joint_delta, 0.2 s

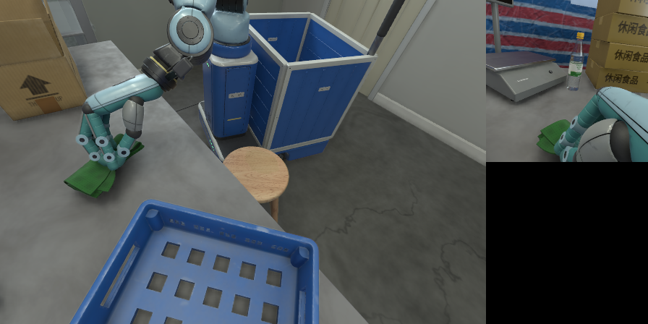R joints -64 20 28 91 80 -36 -14, 696 647 737, 25 46 -85, 97 -14 21, 0, tips 13 56 145, 24 59 149, 5 73 148, -15 65 143, -33 69 129. Camera 602 967 1068, -30 -57 -76, -93 36 10

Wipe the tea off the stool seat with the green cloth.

R492508518496478491536500t509528485i499479490m501494497r501499500l500500500
